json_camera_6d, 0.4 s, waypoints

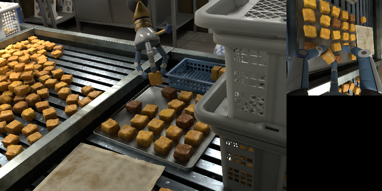R 36 -80 1034, 22 96 -18, -88 12 -46, 48, tips 0 -32 146, 27 16 146, -28 17 146. Base. Camera 590, -10 -85 -51
{"arm": {"position": [0.036, -0.080, 1.034], "rotation": [0.422, -0.258, -0.869, -0.879, 0.120, -0.462], "gripper": 0.048, "thumb": [0.000, -0.032, 0.146], "index": [0.027, 0.016, 0.146], "middle": [-0.028, 0.017, 0.146]}, "base": [0.000, 0.000, 0.000]}

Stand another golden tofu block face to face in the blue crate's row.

{"arm": {"position": [0.130, -0.125, 1.099], "rotation": [0.486, -0.560, -0.672, -0.641, 0.294, -0.709], "gripper": 0.047, "thumb": [0.000, -0.031, 0.146], "index": [0.027, 0.016, 0.146], "middle": [-0.027, 0.015, 0.146]}, "base": [0.000, 0.000, 0.000]}
